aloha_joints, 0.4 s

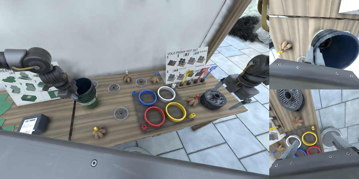R joints 125 -8 131 115 45 17 58, 462 -409 315, 0 0 -100, -94 -34 0, 110. L joints 110 66 -127 124 -68 -9 65, 407 428 227, 10 2 -100, 98 17 10, 9. Torso joints 823. Base. Camera 124 11 751, 60 9 -80, 14 -99 0
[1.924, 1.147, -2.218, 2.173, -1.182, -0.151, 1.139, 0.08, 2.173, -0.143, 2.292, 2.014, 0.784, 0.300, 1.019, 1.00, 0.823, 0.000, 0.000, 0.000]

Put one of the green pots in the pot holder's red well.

[1.932, 1.172, -2.215, 2.172, -1.185, -0.147, 1.042, 0.00, 2.173, -0.143, 2.292, 2.014, 0.784, 0.300, 1.019, 1.00, 0.823, 0.000, 0.000, 0.000]
